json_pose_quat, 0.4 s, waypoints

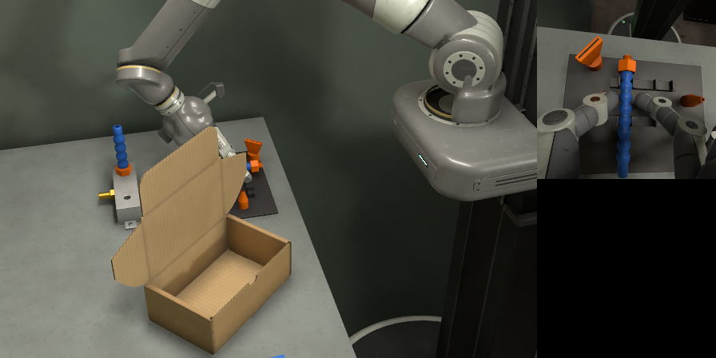R 446 -243 44, -57 12 -81, 6 99 11, 21, tips 0 -23 176, 30 125 157, 0 21 178, -30 124 157. Base. Camera 718 1133 1040, -20 -77 -60, -96 26 -2
{"arm": {"position": [0.446, -0.243, 0.044], "rotation": [0.302, -0.013, -0.951, -0.059], "gripper": 0.021, "thumb": [0.000, -0.023, 0.176], "index": [0.030, 0.125, 0.157], "middle": [0.000, 0.021, 0.178], "ring": [-0.030, 0.124, 0.157]}, "base": [0.000, 0.000, 0.000]}

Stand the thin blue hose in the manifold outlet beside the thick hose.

{"arm": {"position": [0.446, -0.242, 0.030], "rotation": [0.300, -0.013, -0.952, -0.059], "gripper": 0.011, "thumb": [0.000, -0.018, 0.176], "middle": [0.000, 0.016, 0.178], "ring": [-0.030, 0.126, 0.157]}}
